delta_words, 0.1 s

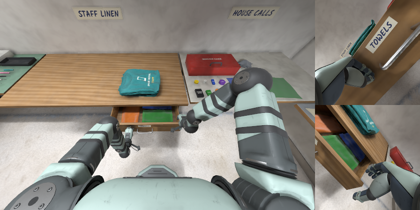R 148 664 314, 0 100 0, -2 0 100, 61, tips 12 2 105, 18 76 106, 4 76 105, -11 76 102. L -203 822 331, -2 80 60, 0 60 -80, 0, tips 12 -34 104, 18 -42 105, 3 -37 104, -10 -42 102. Base. Head 0 55. Camera 1517, 0 82 57, 100 0 0

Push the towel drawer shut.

R down 1 away 1 tipaway 0 open 1t500500500i500500500m500500500r500500500 L left 1 down 1 away 22 tipnear 1t500495499i500502499m500496501r500500500 B500500500 E500499
